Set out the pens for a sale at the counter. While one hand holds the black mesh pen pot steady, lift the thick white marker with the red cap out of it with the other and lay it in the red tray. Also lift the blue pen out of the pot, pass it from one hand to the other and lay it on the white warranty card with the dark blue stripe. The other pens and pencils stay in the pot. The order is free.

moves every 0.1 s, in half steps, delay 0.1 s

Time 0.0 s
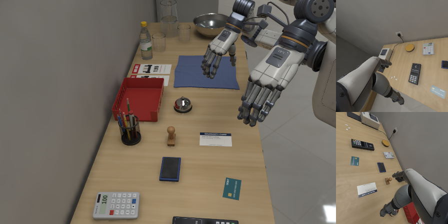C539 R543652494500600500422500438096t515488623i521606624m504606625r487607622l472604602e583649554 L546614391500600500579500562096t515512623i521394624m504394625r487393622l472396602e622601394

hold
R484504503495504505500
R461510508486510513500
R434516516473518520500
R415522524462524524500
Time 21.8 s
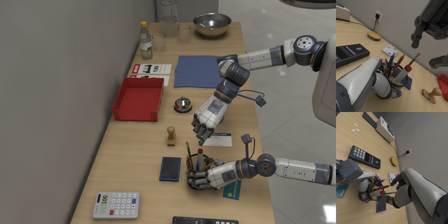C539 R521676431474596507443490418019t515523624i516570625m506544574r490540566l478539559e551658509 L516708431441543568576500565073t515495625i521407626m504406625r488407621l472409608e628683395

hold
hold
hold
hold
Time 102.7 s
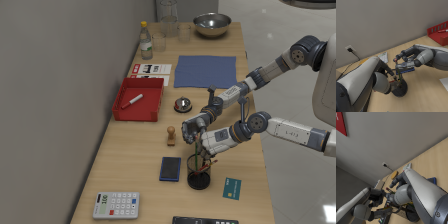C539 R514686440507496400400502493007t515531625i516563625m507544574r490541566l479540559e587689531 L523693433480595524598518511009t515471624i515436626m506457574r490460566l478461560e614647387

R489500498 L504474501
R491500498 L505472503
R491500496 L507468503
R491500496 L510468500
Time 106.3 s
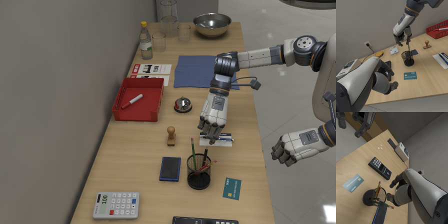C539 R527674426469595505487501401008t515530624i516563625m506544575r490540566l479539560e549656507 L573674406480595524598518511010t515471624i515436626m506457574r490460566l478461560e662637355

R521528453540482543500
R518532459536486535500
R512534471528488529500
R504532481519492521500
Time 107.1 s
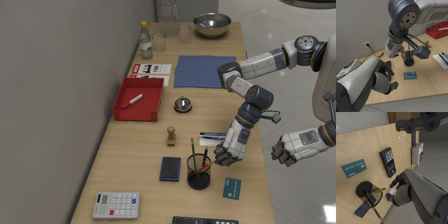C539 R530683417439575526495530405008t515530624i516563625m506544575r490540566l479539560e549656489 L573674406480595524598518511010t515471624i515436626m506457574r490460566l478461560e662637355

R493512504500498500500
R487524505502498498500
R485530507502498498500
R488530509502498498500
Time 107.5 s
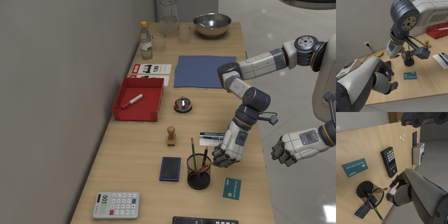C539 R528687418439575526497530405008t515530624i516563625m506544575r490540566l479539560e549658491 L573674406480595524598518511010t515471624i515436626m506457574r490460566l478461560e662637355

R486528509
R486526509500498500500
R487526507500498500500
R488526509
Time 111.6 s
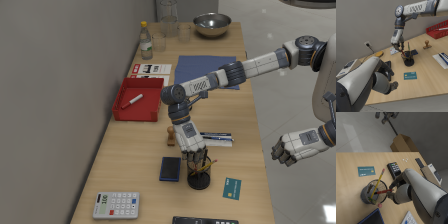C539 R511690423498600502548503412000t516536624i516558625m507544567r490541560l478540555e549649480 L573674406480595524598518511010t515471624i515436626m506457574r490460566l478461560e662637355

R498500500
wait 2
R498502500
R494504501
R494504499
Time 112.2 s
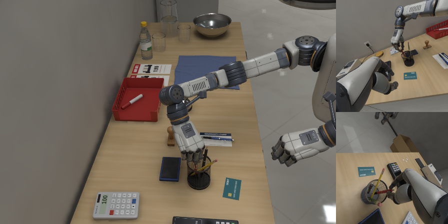C539 R510691423498600503548503412000t516536624i516558625m507544567r490541560l478540555e549649479 L573674406480595524598518511010t515471624i515436626m506457574r490460566l478461560e662637355

R496504499500500498500
hold
Rt500502499i500498499m500500501
R498500500t500501500i500499500m500500501
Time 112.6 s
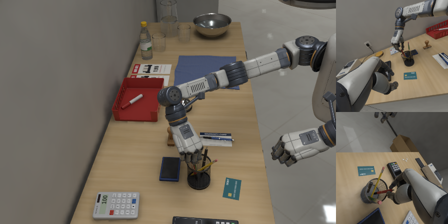C539 R509691423499600502548503412000t516536624i516558625m507544567r490541560l478540555e549648477 L573674406480595524598518511010t515471624i515436626m506457574r490460566l478461560e662637355

Rt500499500i500501500m500500499
Rt500497500i500503500m500500499
Rt500495500i499505500
hold
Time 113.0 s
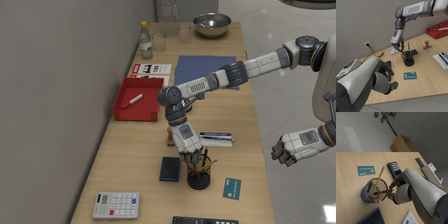C539 R509691423499600502548503412003t515534624i516560625m507544567r490541560l478540555e549648477 L573674406480595524598518511010t515471624i515436626m506457574r490460566l478461560e662637355

Rt500496500m500500502r500500502l500500502
Ri500502500r500500503l501499503
Rt500498500l501499504
Ri500501500m499500502r500500502
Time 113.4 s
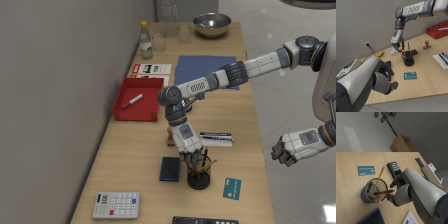C539 R509691423499600502548503412009t515530624i515564625m507544569r490541562l479540557e549648477 L573674406480595524598518511010t515471624i515436626m506457574r490460566l478461560e662637355

Rr500500502l500500502
Rm500500502r500500502l500500501
Rm500500502
Rt500494500i500506500m500500502r500499501
Rm500500502r500499501
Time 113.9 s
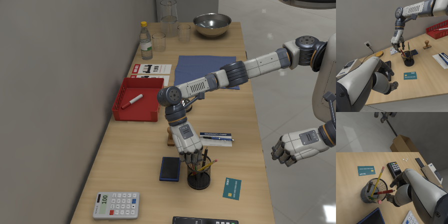C539 R509691423499600502548503412012t515528624i515566625m506544572r490541565l478539559e549648477 L573674406480595524598518511010t515471624i515436626m506457574r490460566l478461560e662637355

Rm500500502
hold
R500500500500502500500m500500501
R500500498502510502500
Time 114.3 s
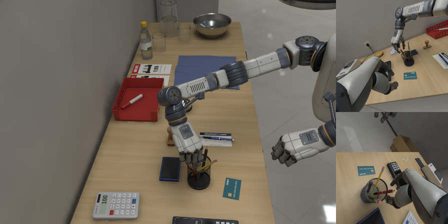C539 R509691423499600502548503412019t515523624i515570625m506544573r490540566l479539559e549648477 L573674406480595524598518511010t515471624i515436626m506457574r490460566l478461560e662637355

R498500498505520503500
R498502498507532503500
R498502498507540503500
R498502498509544504500
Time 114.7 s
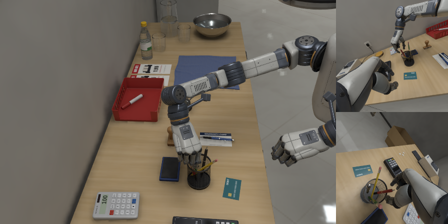C539 R509692422498600507527508404019t515523624i515570625m506544574r490540566l479539559e548652484 L573674406480595524598518511010t515471624i515436626m506457574r490460566l478461560e662637355

R498502498511546504500e499506533
R497502496509546504500
R498500498509546504500
R498502498509546504500
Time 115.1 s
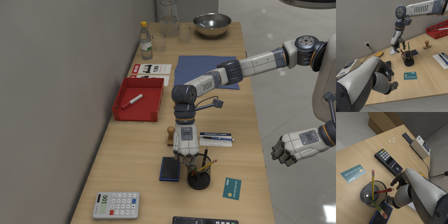C539 R508692422498599516492515401019t515523624i515570625m506544574r490540566l479539559e548653490 L573674406480595524598518511010t515471624i515436626m506457574r490460566l478461560e662637355

R498502498509546504500
R498500498511546504500
R498498498511548504500
R500500498509548504500
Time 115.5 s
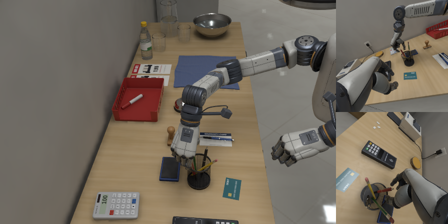C539 R508692422502597523458522412019t515523624i515570625m506544574r490540566l479539559e548653490 L573674406480595524598518511010t515471624i515436626m506457574r490460566l478461560e662637355

R500500498509546504500
R500500498509544504500
R500500498509542504500
R500500498509534502500
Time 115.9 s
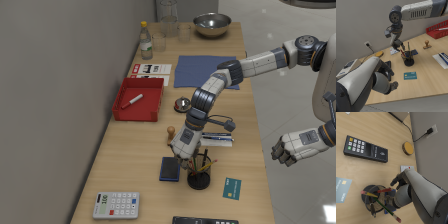C539 R508692422507596527431525432019t515523624i515570625m506544574r490540566l479539559e548652486 L573674406480595524598518511010t515471624i515436626m506457574r490460566l478461560e662637355

R500500500506524501500
R500500500502512502500
hold
hold
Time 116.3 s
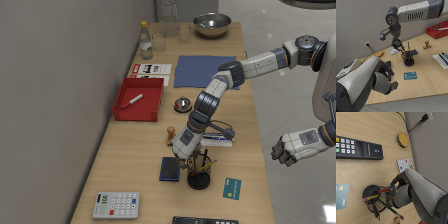C539 R508692422510595529424526441019t515523624i515570625m506544574r490540566l479539559e548652484 L573674406480595524598518511010t515471624i515436626m506457574r490460566l478461560e662637355

Rt500504500i500496500
R502500500
Rt500504500i500496500
Rt500503500i500496500
Ri500496499r500500499
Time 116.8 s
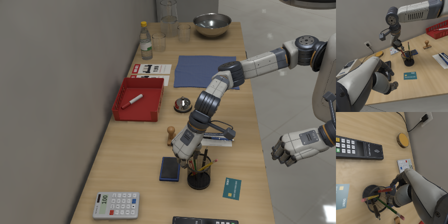C539 R508692422510595529424526441012t515528624i516565625m506544574r490540566l479539559e548652484 L573674406480595524598518511010t515471624i515436626m506457574r490460566l478461560e662637355

Rt500503500i500496500r500501500
Rt500503500i500496500r500500501
Rt500504500r500500501
Ri500496500
Rt499503500i500496500
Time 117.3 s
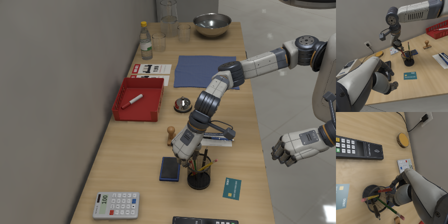C539 R508692422510595529424526441006t515532624i516561625m506544574r490540566l479539559e548652484 L573674406480595524598518511010t515471624i515436626m506457574r490460566l478461560e662637355

Rt499504500i500496500
Rt500504500i501495500
Rt500504500i500495500
Rt500501499i500498499
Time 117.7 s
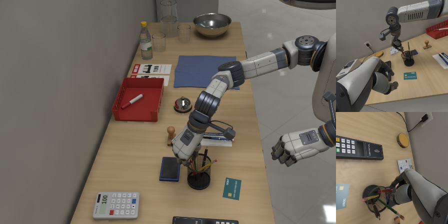C539 R508692422510595529424526441001t515535624i516557626m506544574r490540566l479539559e548652484 L573674406480595524598518511010t515471624i515436626m506457574r490460566l478461560e662637355

Rt501504498i501496498m500500498r500500498l500500498
Rt501505498m500500497r500500497
Rt501507499i501495499l501500497
Rt501506499m500500497r500500497
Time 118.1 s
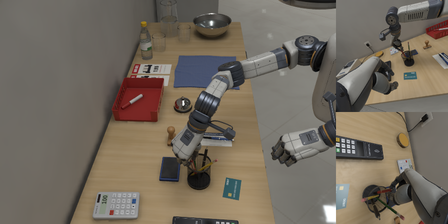C539 R508692422510595529424526441000t515535624i516557625m506544571r490540564l478539557e548652484 L573674406480595524598518511010t515471624i515436626m506457574r490460566l478461560e662637355

Ri501494498m500500497r500500497l501501498
Ri501493498m500500497l500501498
Rm500500497r500501498
Rr500501498l500500498
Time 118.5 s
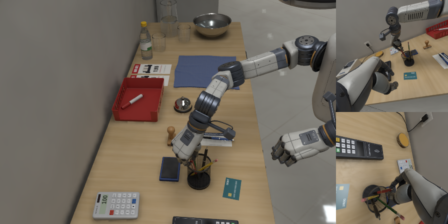C539 R508692422510595529424526441000t515536624i516556626m506544568r490540561l479540555e548652484 L573674406480595524598518511010t515471624i515436626m506457574r490460566l478461560e662637355

R500500498498494498500
R500500500496486499500
R500498502495480497500
R500498500493476497500
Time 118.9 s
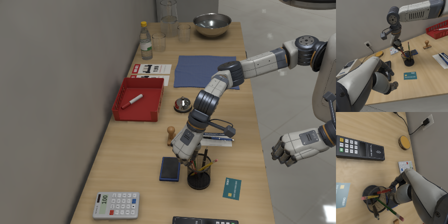C539 R508692422508596527430525433000t515536624i516556626m506544567r490541560l479540553e548652485 L573674406480595524598518511010t515471624i515436626m506457574r490460566l478461560e662637355

R500498500491474496500
R500500500491474496500e498498519
R500498500493474497500
R500498500493474497500
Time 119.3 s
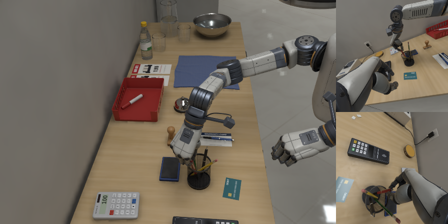C539 R508692422506597523445523420000t515536624i516556626m506544567r490541560l479540553e548652489 L573674406480595524598518511010t515471624i515436626m506457574r490460566l478461560e662637355

R500500500491474498500
R500502502493476497500
R500502502495480497500
R500500500496486499500
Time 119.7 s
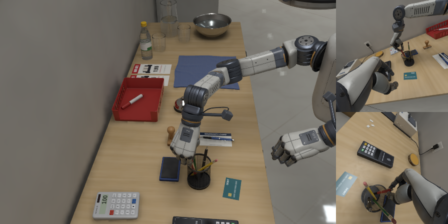C539 R508692422504598519461519410000t515536624i516556626m506544567r490541560l479540553e548653490 L573674406480595524598518511010t515471624i515436626m506457574r490460566l478461560e662637355

hold
hold
Rt501504499i501495498r500501499
Rt500501500i500498500r500501500
Rt500499500i500501500r500499500
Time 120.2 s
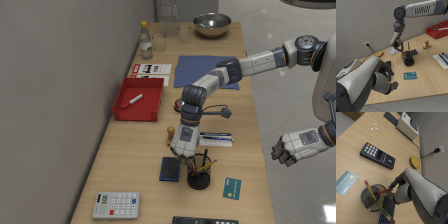C539 R508692422503598518463518409000t515535624i517556626m506544567r490541559l479540553e548653491 L573674406480595524598518511010t515471624i515436626m506457574r490460566l478461560e662637355

Rt500497500i500503500r500499500
Rt500495500i499505500
Rt500490499i499512499m500499503r500500502l500500502
Rt500494500i499509500m500499505r500500504l500500503
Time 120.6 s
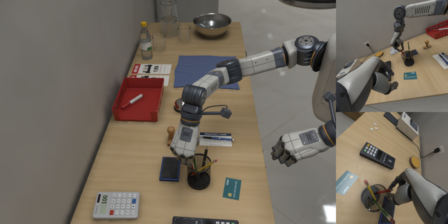C539 R508692422503598518463518409006t515531624i516560626m507544567r490541559l479540553e548653491 L573674406480595524598518511010t515471624i515436626m506457574r490460566l478461560e662637355

Rm500500505l500500503
Rm500500504r500500504l500500503
Rr500500502
Rm500500502r500500502l500500502
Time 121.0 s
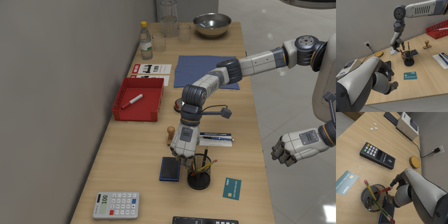C539 R508692422503598518463518409014t515526624i515568626m507543572r490540564l478540557e548653491 L573674406480595524598518511010t515471624i515436626m506457574r490460566l478461560e662637355

Rr500500502
hold
Rl501499501
hold
R500498500 Lt500501500i500499500
R498486498
R497472496
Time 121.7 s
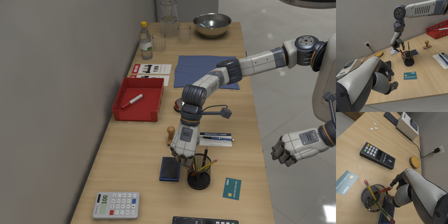C539 R508691422503598519463518409014t515526624i515568626m507543574r490540566l479539559e548653490 L573674406480595524598518511010t515471624i515435626m506456574r490460566l478461560e662637355

R497464495500500498500
R491462498497502496500
R480458512491508494500
R467456529481516490500
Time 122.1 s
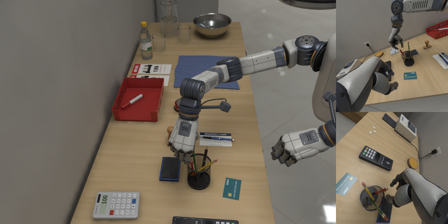C539 R507683421505598517462517409014t515526624i515568626m507543574r490540566l479539559e547649489 L573674406480595524598518511011t515472624i515435626m506456574r490460566l478461560e662637355

R458462545472524483500
R456472554467530478500 L496500501498500500500
R462486555465532477500 L475502509489504508500
R470498553465532479500t500494500i499505500 L455502518481510518500
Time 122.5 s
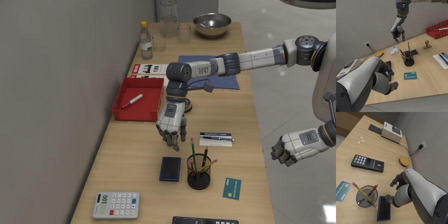C539 R498676430519598493447504415014t515526624i515568626m507543574r490540566l479539559e547650499 L572674406479595523598519510011t515472624i515435626m506456574r490460566l478461560e659638356

R480508551465532479500t500482500i499517500 L442504526476512523500
R492516549465532477500t500471500i499528500e522532575 L438502527473512526500
R503524544465532477500t501470500i500529499e529532582 L438504525471514528500
R511532543465532479500i501519498 L438508525471514528500
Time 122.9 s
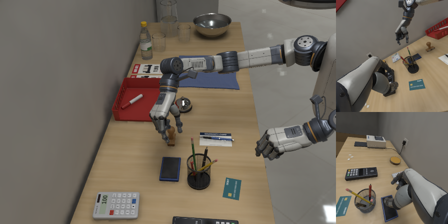C539 R496677440530587461428494431046t515505625i514590627m507543574r490540566l479539559e552656515 L559674411464593508593537496011t515472624i515435626m506456574r490460566l478461560e648641359

R522540538465532479500t500488498i501511498 L436514527471514528500
R531548532465532479500 L434520528471512528500
R540554524469530478500e550504575 L438528525476512523500e455538530
R544556517471526479500e546496562 L441534522480510521500e461538530
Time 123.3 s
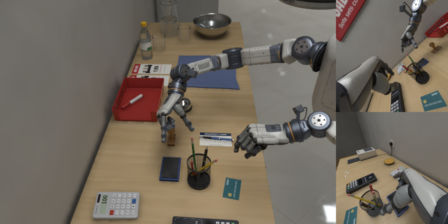C539 R501686446530568433412491452070t515489623i515604624m507543574r490540566l479539559e562660533 L544678416446584494582552477011t515472624i515435626m506456574r490460566l478461560e637649365

R542554508474522483500e538504543 L453536518485506515500
R538552498479520486500 L464540514490504510500
R525536495488512492500 L477528509
R510514498
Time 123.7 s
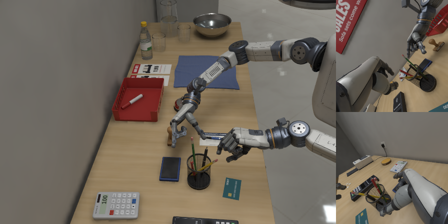C539 R510696447525552418405496468070t515488623i515604624m507543574r490540566l479539559e569662540 L534685420437577489576557467011t515472624i515435626m506456574r490460566l478461560e632657370

hold
hold
R500502500500500500500
hold
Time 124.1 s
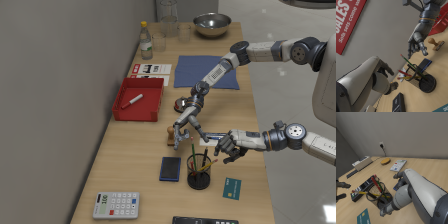C539 R511697447524551418405495469070t515488623i515604624m507543574r490540566l479539559e569663540 L533686420437577489575557467011t515472624i515435626m506456574r490460566l478461560e632657370

hold
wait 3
L491510504498500500500
L484522510
R500500500 L480526512498500502500
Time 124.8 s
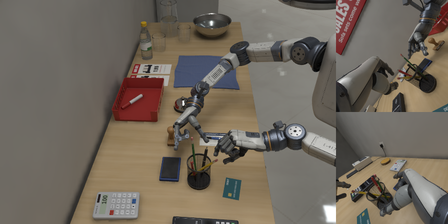C539 R511697447524551418405495469070t515488623i515604624m507543574r490540566l479539559e569663540 L532687421437577488575557467011t515472624i515435626m506456574r490460566l478461560e630658372

L481524508
L487520507
L491516504
L494508501
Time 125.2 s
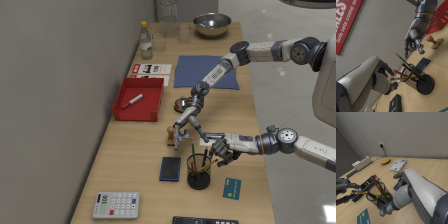C539 R511697447524551418405495469070t515488623i515604624m507543574r490540566l479539559e569663540 L529692423436576488575558467011t515472624i515435626m506456574r490460566l478461560e629662375

hold
hold
Lt500494500i500506500
hold
Li500507500
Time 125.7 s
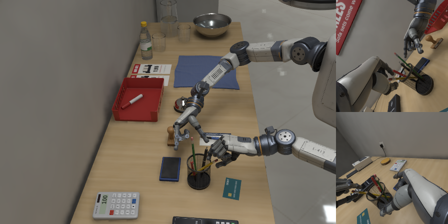C539 R511697447524551418405495469070t515488623i515604624m507543574r490540566l479539559e569663540 L528693423436576488574558467008t515469625i515437626m506456574r490460566l478461560e629663375

Lt500495500i501507500
Lt500496500i501507500
Lt500495500i501507499
Lt500498500i500504499
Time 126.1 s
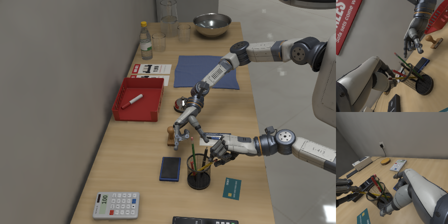C539 R511697447524551418405495469070t515488623i515604624m507543574r490540566l479539559e569663540 L528693423436576488575558467000t515465625i516444627m506456574r490460566l478461560e629663375

Lt501494498i501507497m500500499r500500499l500500499
Lt501491497i501508497m500500497r500500497l501500497
Lt501490497i501509497
Lm500500497r500500497
